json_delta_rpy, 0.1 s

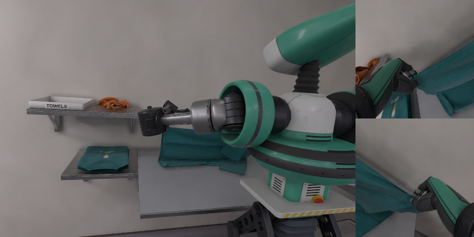R 661 -306 1060, 28 0 -96, 96 1 28, 1, tips 15 43 123, 16 59 126, 4 58 125, -12 52 121, -28 54 109. L 665 301 1064, 30 0 -95, -95 1 -30, 0, tips 17 -43 122, 21 -59 125, 5 -57 125, -12 -52 122, -28 -54 109. Base. Camera -484 514 1354, 95 -23 -19, -22 -97 9

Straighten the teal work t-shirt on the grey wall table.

{"right": {"position": {"x": -6.9, "y": -0.4, "z": -7.1}, "grip": 0.00}, "left": {"position": {"x": -6.7, "y": -0.7, "z": -7.3}}}
